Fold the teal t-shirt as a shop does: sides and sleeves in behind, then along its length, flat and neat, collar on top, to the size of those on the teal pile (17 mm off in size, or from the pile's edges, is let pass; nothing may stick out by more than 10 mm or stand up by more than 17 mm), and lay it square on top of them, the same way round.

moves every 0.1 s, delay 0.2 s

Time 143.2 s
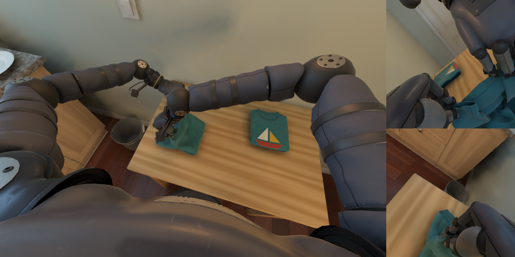C560 R472626316522597491410524537000t512542625i522551626m501552626r487547622l472549609e561550309 L483626350535593488412537531000t517460625i522446627m505451626r488453622l473451610e393568314

R489509504500500499500e488517499 L490509504499502498500
R489510503499500499500e490524497 L490510503499502498500
R490510503500499499500e490525496 L490510503499502498500
R491511503500499499500e490525495 L490511503499502497500
R490512502e490525494 L491512503499502497500
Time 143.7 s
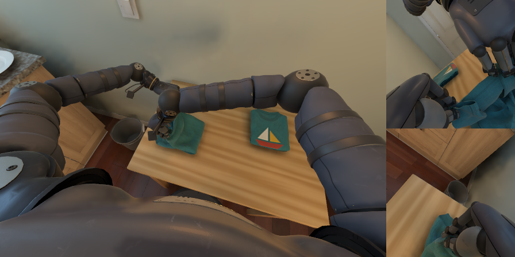C560 R467630317524597490410526536000t512542625i522551626m501552626r487547622l472549609e555559308 L478630352538591485415541533000t517460625i522446627m505451626r488453622l473451610e394571313

R490513502500500499500e490524493 L490513503499502498500
R491513503500499498500e488522493 L491513503499502498500
R492512502e489521492 L492513503499502498500
R493512502e491518493 L493512502499502498500e507512499
R494512502500500499500e491514494 L494512502e506513498
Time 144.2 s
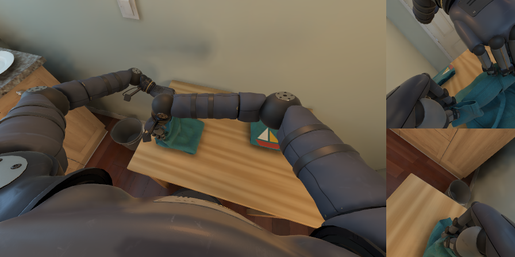C560 R462637319527596490410529534000t512542625i522551626m501552626r487547622l472549609e549572305 L472637354542589482418546536000t517460625i522445627m505451626r488453622l473451610e396575313

R495511501e491511495 L495512501500501499500
R495510501e492512494 L495510502500501499500
R496510501e493512494 L496510501499501499500
R497509501500500499500e493511494 L497509501e507510499
R498508501e494510494 L497508501500500499500
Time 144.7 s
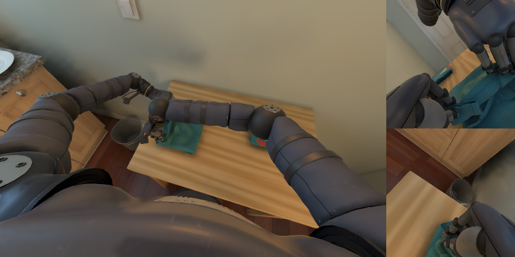C560 R459643320528595490411530534000t512542625i522551626m501552626r487547622l472549609e545580301 L469643355544588480421548537000t517460625i522445627m505451626r488453622l473451610e400580313

R497506500e495509495 L497507500500500499500
R498504500
L500501500
hold
hold
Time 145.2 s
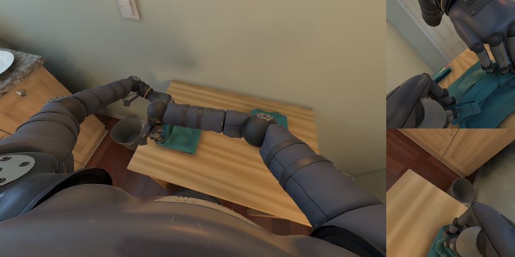C560 R457647320529595489411531534000t512542625i522551626m501552626r487547622l472549609e542585299 L468647355545587479422550537000t517460624i522445627m505451626r488453622l473451610e402584313

hold
hold
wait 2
Re500496502
Re500489506
Re500484508
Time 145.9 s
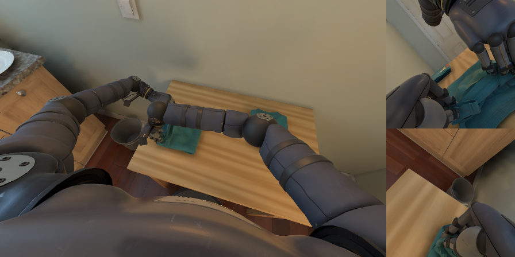C560 R457647320529595489411531534000t512542625i522551626m501552626r487547622l472549609e542585299 L468647355545587479422550537000t517460624i522445627m505451626r488453622l473451610e402584313

R499500500499500500500 L499500500
R498501500 L498501501499501499500
R497503500499500499500 L497503501499501498500
R497504501 L497504501499501498500
R496504501500500499500 L496504501499501498500
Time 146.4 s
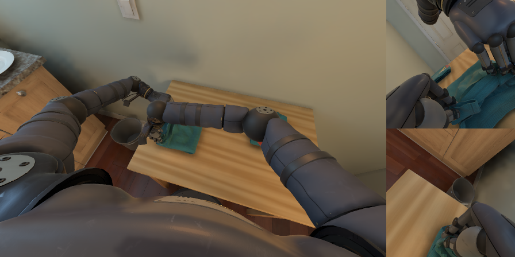C560 R456647320529595489411531533000t512542625i522551626m501552626r487547622l472549609e541580301 L467647355546586478422551537000t517460624i522445627m505451626r488453622l473451610e403584313

R496504501500500498500 L496503501499501498500
R496503501 L496503501
R497503501 L497503501500500499500
L498502501500500499500
hold
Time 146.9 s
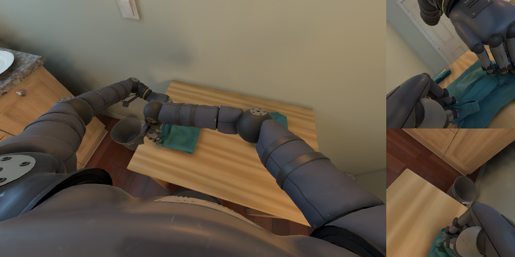C560 R455649321532594488412534533000t512542625i522551626m501552626r487547622l472549609e537581300 L465649356548584476424554537000t517460624i522445627m505451626r488453622l473451610e406586314

hold
R500500500
hold
hold
hold
L500500500
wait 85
R499500499
R499500497 L500500501
R499500496 L501501502
R500500496 L501501503
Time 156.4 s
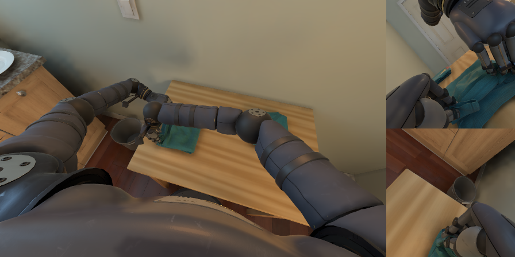C560 R454650321531594488412534533000t512542625i522551626m501552626r487547622l472549609e536581300 L465650356549584476425554537000t517460624i522445627m505451626r488453622l473451610e407586314

R500501496 L501500502
R500501497 L501500502
R499500498
hold
hold
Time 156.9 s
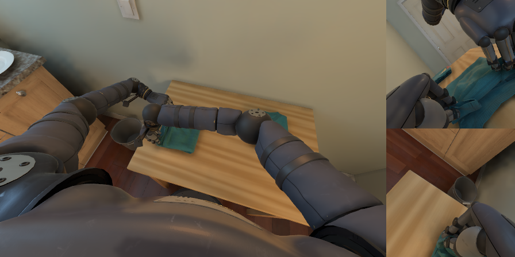C560 R454650319531594488412534533000t512542625i522551626m501553626r487547622l472549609e536581300 L465650357549584476425554537000t517459624i522445627m505451626r488453622l473451610e409587315

hold
Rt508540478i496476488m504488494r500501500l500502500e500505498 L499499500t503462478i496527487m500512493r500499500l499498500
R499500499500500502500t505520490i498494497m503499497r499509501l498509501 L498499500t501480490i498512495m499499497r499489501l498492501
R498500500501500503500t503490499i499514500m501516500r499521502l498521501e503509496 L498500501t498509499i499490499m498483499r499478501l498479501
R497499500t502474501i499522500m501518500r500529501l501526500e503509494 L498500501t497524500i499481499m498479500r500477500l501477500
R498499500501500502500t503471500i499521499m501516499r501520499l502519499e501509495 L498500500t498528501i498481499m500476500r501486499l501483499
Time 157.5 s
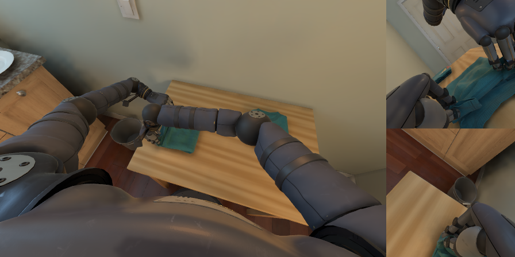C560 R454650319531594488412533533000t512542625i522552626m502553626r487548622l472550609e537583299 L465650357549584476425554537000t518459624i523445627m506450626r488452622l472450610e408586315

R498500501501500503500t501481500i500514499m501512499l502510499e502508496 L497500500t499518501i499486499m500486500r501490499l501491499
R498500501501500503500t500495500m500506500e502508496 L497500500t500505500i500495499m500494500r500494499l501494499
R498500501501500502500i500501500e501508496 L497500501
R497500500501500502500e501506497 L497500501m500501500
R497499500501500503500t500501500 L497500500l500499500
